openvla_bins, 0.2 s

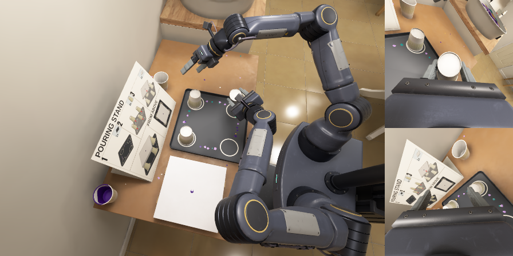R -2 -235 745, -63 38 68, 61 -29 73, 92. L 182 -135 771, -23 -55 81, 75 -63 -22, 53. Base. Camera 838, 2 -41 -91

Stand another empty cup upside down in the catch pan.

114 123 146 154 116 119 212 140 119 143 113 115 147 116 128 128 128
